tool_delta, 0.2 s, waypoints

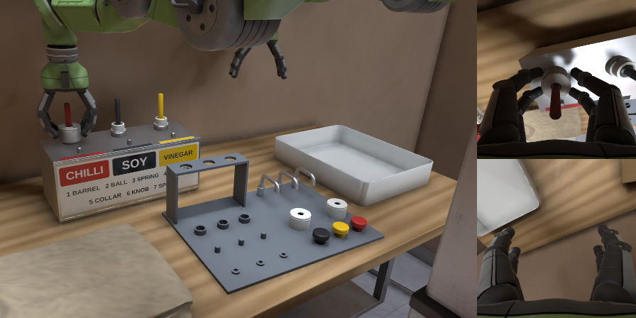R 73 244 1232, 0 100 0, -98 0 -22, 126, tips 18 -74 147, 18 74 147, -18 74 147, -18 -74 147. L -352 325 882, 0 100 0, 93 0 38, 42, tips 19 29 146, 18 -29 146, -18 -29 146, -18 29 146. Base. Camera 501, 3 39 92, 100 -6 0

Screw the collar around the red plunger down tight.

R500500500 L501500499500500443499t500499500i500501500m500501500r500500500 B500500500
